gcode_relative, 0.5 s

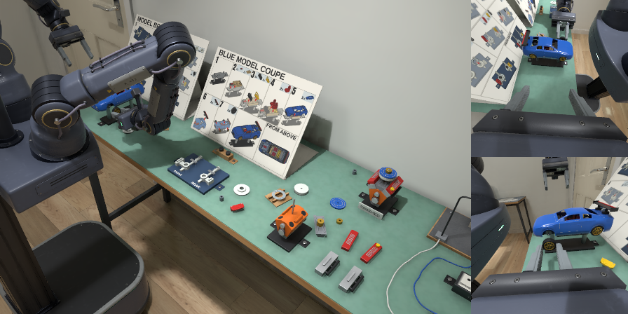R 320 -48 72, 1 96 -27, 100 -1 0, 27. L 371 249 166, -1 -71 -71, -100 1 0, 80. Base. Camera -296 -1135 807, 59 52 -62, 67 -75 1

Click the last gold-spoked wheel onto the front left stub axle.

T1 G91 G1 X0.0 Y11.3 Z-0.3 A0.0 B0.0 C0.0 S15.8
T2 G91 G1 X-0.2 Y0.4 Z0.0
